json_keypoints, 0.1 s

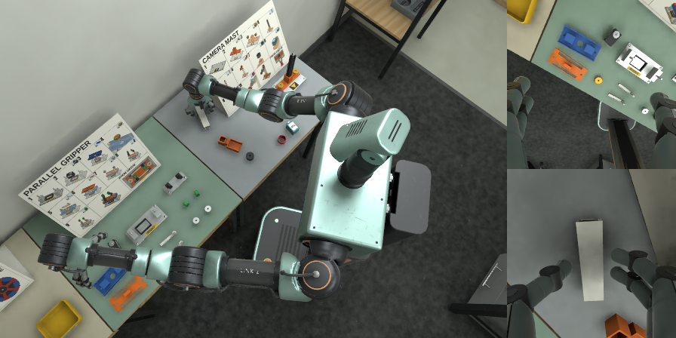R 590 -368 48, 0 0 -100, -80 -60 0, 41, tips 0 -30 145, 12 28 146, -12 29 147. L 695 318 306, 0 0 -100, 0 -100 0, 126, tips 0 75 145, 12 -74 147, -12 -74 147. Base. Camera 241 320 1434, 5 -33 -94, -97 -23 3
{"right": {"points": [589.9, -367.5, 167.5, 614.5, -349.4, 47.5, 565.1, -386.0, 47.6], "thumb": [0.0, -30.0, 145.1], "index": [11.5, 28.5, 146.3], "middle": [-11.5, 28.7, 146.8]}, "left": {"points": [695.0, 318.3, 426.3, 694.7, 245.4, 306.2, 694.8, 391.5, 306.4], "thumb": [0.0, 75.1, 145.5], "index": [11.5, -74.1, 146.5], "middle": [-11.5, -74.1, 146.5]}, "base": [0.0, 0.0, 0.000]}

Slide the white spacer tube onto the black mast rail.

{"right": {"points": [588.9, -367.2, 149.9, 614.1, -349.2, 30.0, 564.8, -386.1, 29.9], "thumb": [0.0, -30.0, 145.0], "index": [11.5, 28.6, 146.3], "middle": [-11.5, 28.8, 146.7]}, "left": {"points": [695.3, 318.1, 426.3, 694.9, 245.2, 306.2, 695.0, 391.3, 306.4]}}
